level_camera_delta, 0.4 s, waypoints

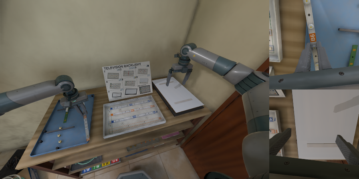R 328 436 571, 0 100 0, 99 0 14, 128. L -349 532 359, 0 100 1, -88 0 -47, 16. Base. Camera 610, 0 66 75, 100 0 0

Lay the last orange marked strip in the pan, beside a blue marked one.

R500500500500500500500 L624500483500445500493 B500500500
